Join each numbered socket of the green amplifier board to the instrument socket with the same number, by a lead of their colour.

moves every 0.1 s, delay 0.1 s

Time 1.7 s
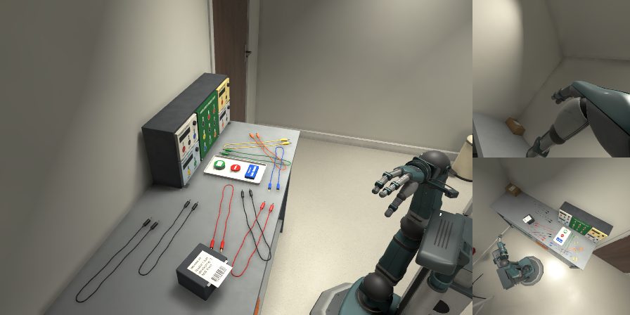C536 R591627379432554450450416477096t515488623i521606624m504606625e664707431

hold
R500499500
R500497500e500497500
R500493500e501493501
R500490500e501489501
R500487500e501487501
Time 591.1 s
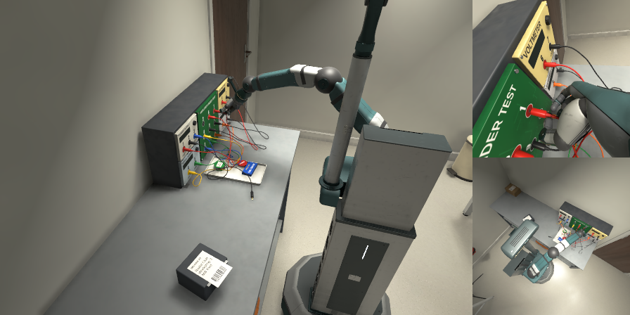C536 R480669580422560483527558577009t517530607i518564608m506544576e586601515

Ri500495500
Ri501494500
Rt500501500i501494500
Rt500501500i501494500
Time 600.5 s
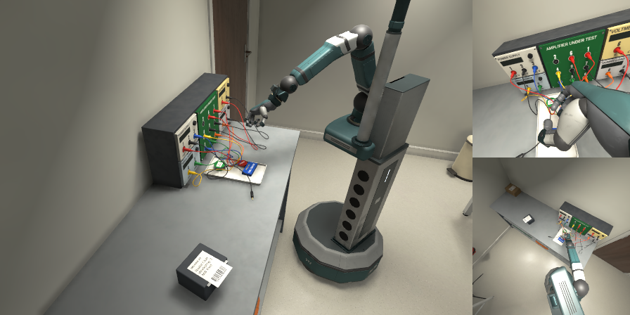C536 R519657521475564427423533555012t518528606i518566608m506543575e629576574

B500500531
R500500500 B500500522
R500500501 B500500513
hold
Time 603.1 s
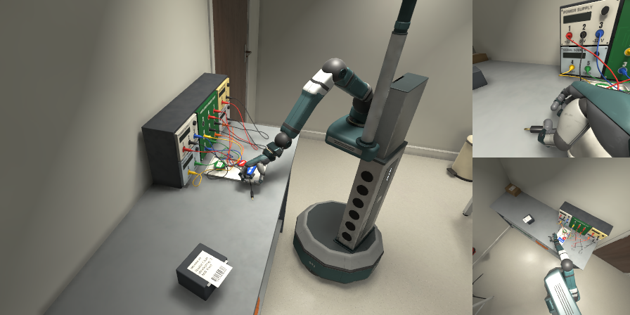C536 R515704486486572432402500520012t518528606i518566608m506543575e601603549

R501505496501499500500
R501511492502498500500
R501514490502497500500
R501516490502498500500
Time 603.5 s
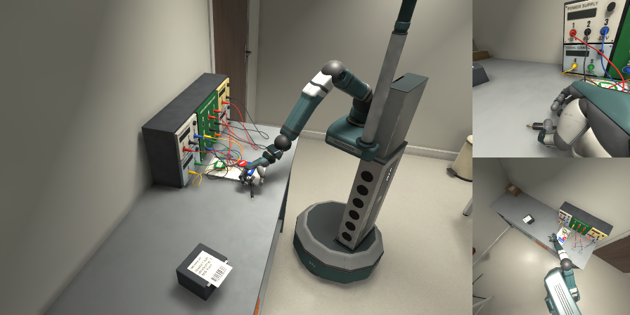C536 R515708484488573433402500518012t518528606i518566608m506543575e600604548

R500514493501498500500
R500513497
R500511499500500500500
R501510500t500505500i500495500
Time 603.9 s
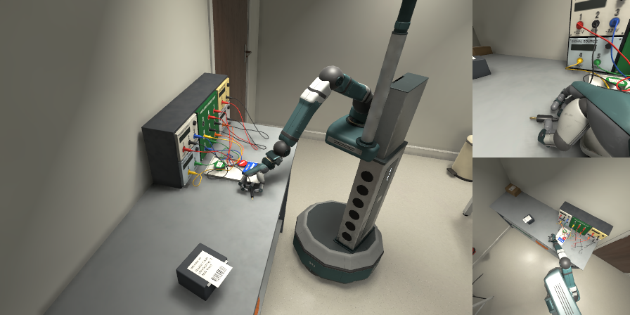C536 R515714482489574434401500516012t518528606i518566608m506543575e598609545

R501507501
R500504501i500495500
Ri501495500
Ri501495500
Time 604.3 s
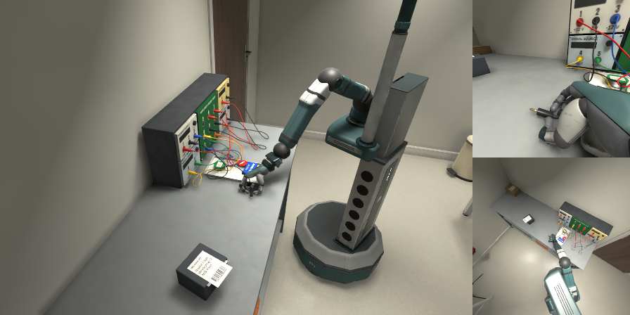C536 R515716482489574434401499516005t518532606i518561608m506543574e597611544

hold
R501503500t499497500i500495500
Rt499501499i500498499
Rt500505498i501495498m500500497
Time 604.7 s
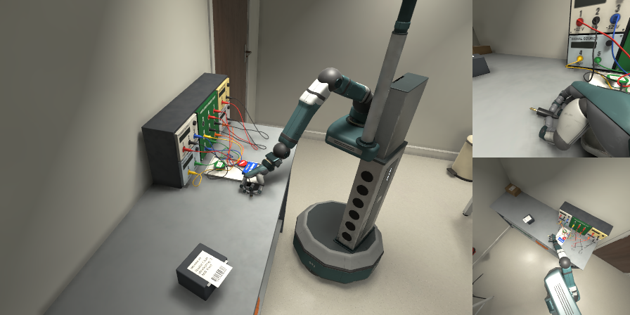C536 R515716482489574434401499516003t518532606i519557608m506543574e597611544

R502502500t500510496i501493495
R501493500t500510496i501492496m500500497
R500482500t500510496i501491496m500500497
R500469501t500506498i501494498m500500497
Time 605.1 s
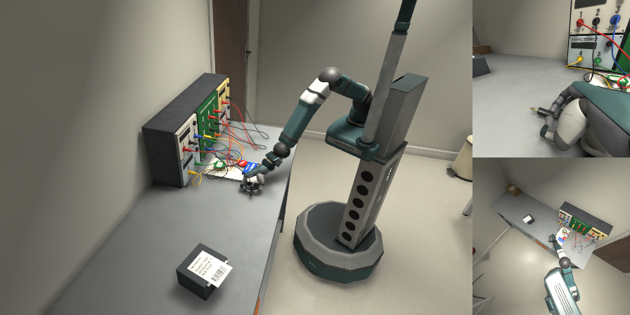C536 R515714482489574434401500516001t518534606i519556607m506543571e597610545

R500460504t500504499i501496499m500500497
R500455509500501500500m500500497
R499453516500502499500i501496498m500500497
R497451523500504499500m500500497
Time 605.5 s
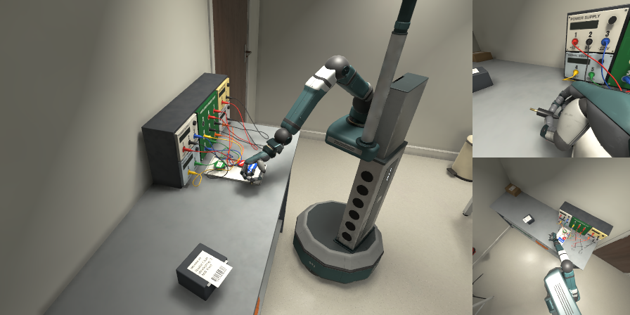C536 R515696485488574434402500517001t518534606i519557608m506543567e603600549

R496451528499506499500m500500497
R492454534495510495500
R488460538491516490500t501506497i501494497m500501498
R484471538487521486500i501493496
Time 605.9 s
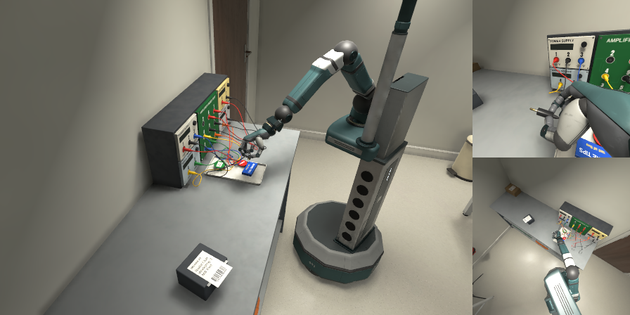C536 R512676498483571432405506530001t518534606i519557608m506543564e612588559

R482479536485524485500t501508496m500501499
R482487534484525485500t501509496i502492495m500501499
R482491532484525485500t501510495i502491495
R482494530484526485500
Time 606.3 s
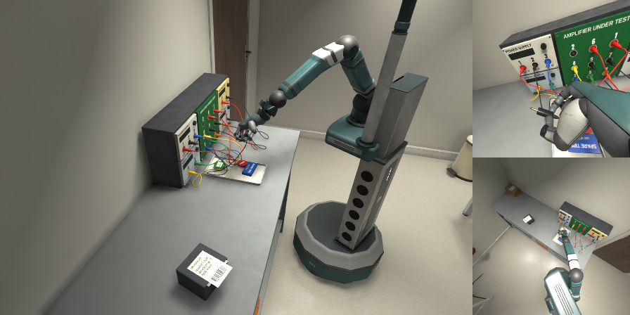C536 R505667512472559424426537556001t518534606i520556608m506545563e614584565

R482497528484526485500
R482498527484527486500
R483498527484527487500
R483498527485527487500
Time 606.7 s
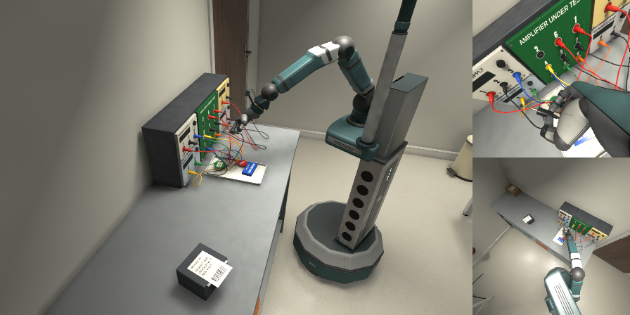C536 R496665524453548426462565566001t518534606i520556608m506545563e611585568

R483497526486528487500
R482497525486528488500
R482499523487527489500
R481501521490522491500
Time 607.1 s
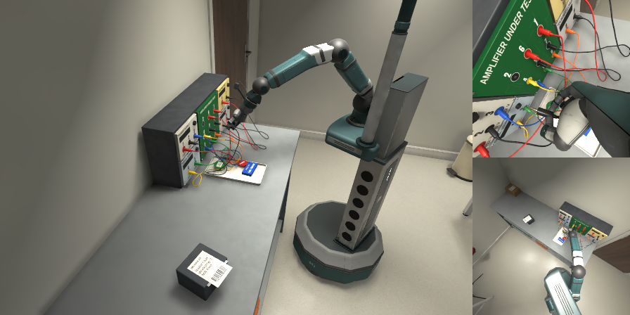C536 R488664535433544440503582557001t518534606i520556608m506545563e607589570

R479503518493517493500
R476506515496511496500
R475508512499506498500
R479508508
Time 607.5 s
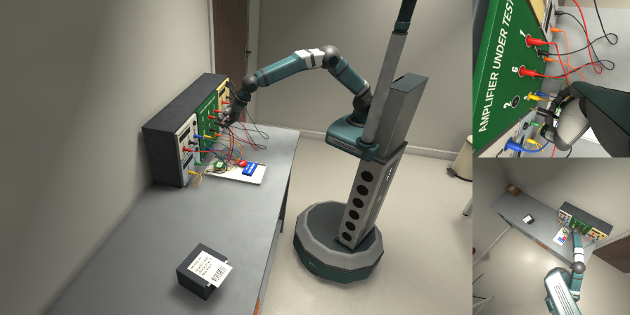C536 R478666543425546452522586547001t518534606i520556608m506545563e599596570

R484506506t501506497i500494497
R491503504t501505497i500495497
R496501502t501504498i500496498
Ri500496498
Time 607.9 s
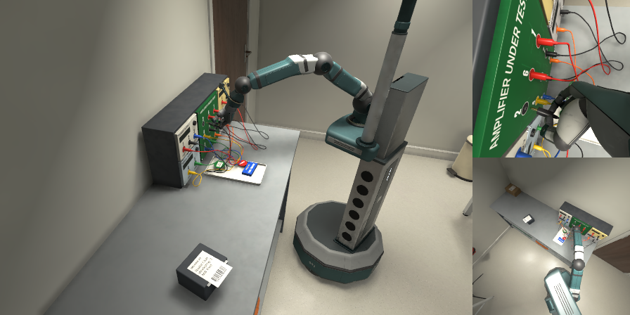C536 R472668545425546453523585547002t518534606i519557608m506545563e592603570

hold
hold
hold
hold
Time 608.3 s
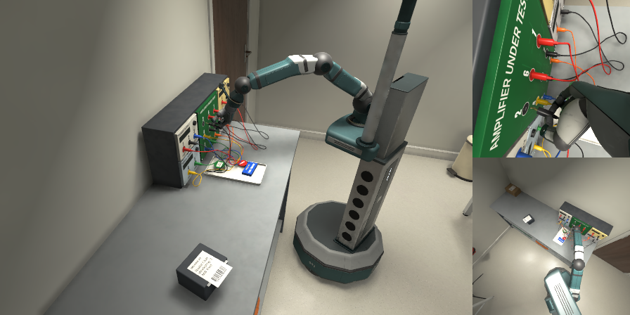C536 R472668545425546453523585547002t519534606i519557608m506545563e592603570

R501500499
hold
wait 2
R500499500502497498500
R500499500504494496500
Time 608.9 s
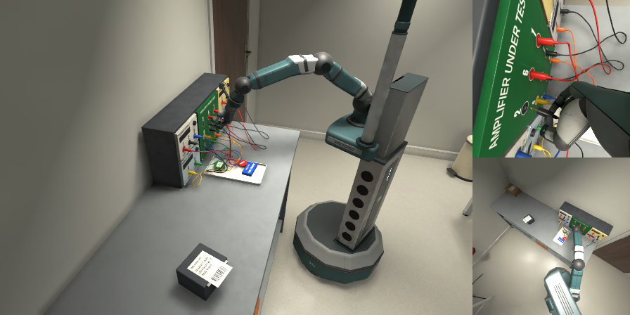C536 R472668545425546453523585547002t519534606i519557608m506545563e592603570

R499500500505492494500
R498499501505492494500
R496499502
R494500502501499499500
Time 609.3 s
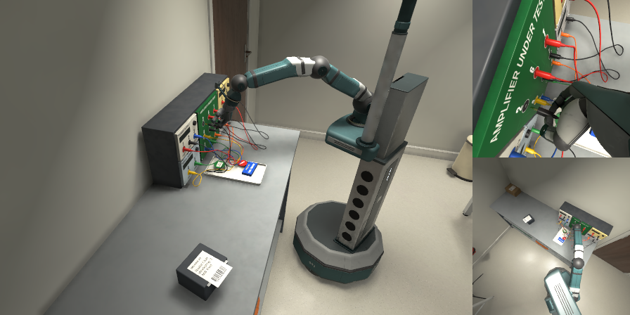C536 R472668545434555449524580555002t519534606i519557608m506545563e589607570

R493500502
R493500502
hold
hold
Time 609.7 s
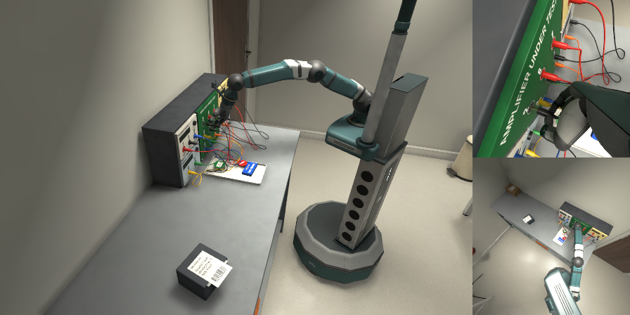C536 R469668546435556449524579556002t519534606i519557608m506545563e586612570

hold
R500500500
Rt499504498i501495497
R497500501t500507497i502493496
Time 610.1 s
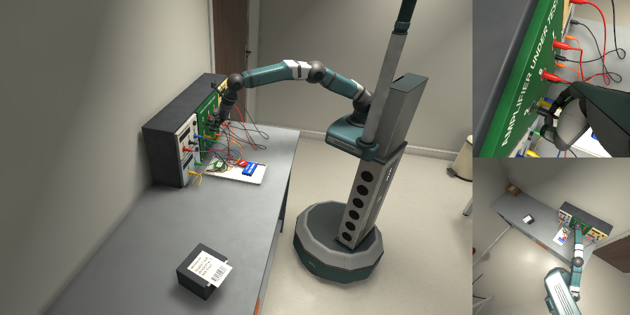C536 R469668546435556449524579556002t519534606i519557608m506545563e586612570

R494500502
R493500503t500508497i501492496
R493500503t501509496i501490495
R495500501500499500500t502511495i502489494
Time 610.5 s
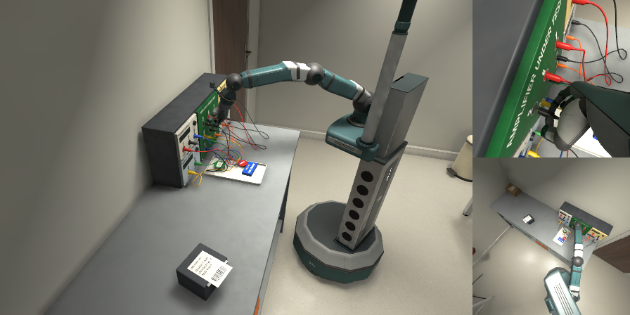C536 R467668546435556449524579556001t517534606i519557608m506545563e584615570

Rt503512494i503487493
R498500501500500500500t503514493i501485491
Rt503515492i498483488
Rt504514493i503485490
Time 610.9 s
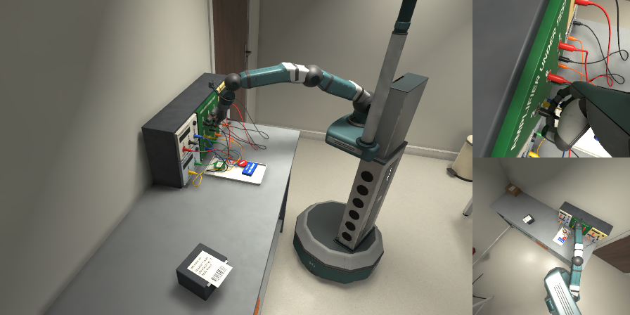C536 R466668547435556449524579556001t516535605i519557608m506545563e584617570

Rt504512494i503487491m500500499
Rt504510496i502489493
Rt503506498i502493496
Rt501502499i501497499m500500501
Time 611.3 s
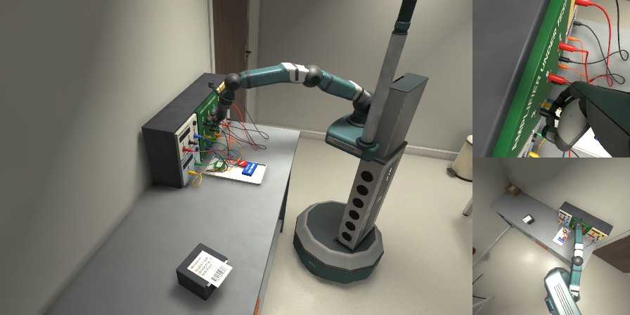C536 R466668547435556449524579557001t516535606i518557608m506545562e583617570

Rt499499500i499501500m500500501
Rt500497500i499503500
Rt500495500i499505499
Rt501493501i499507499m500499505
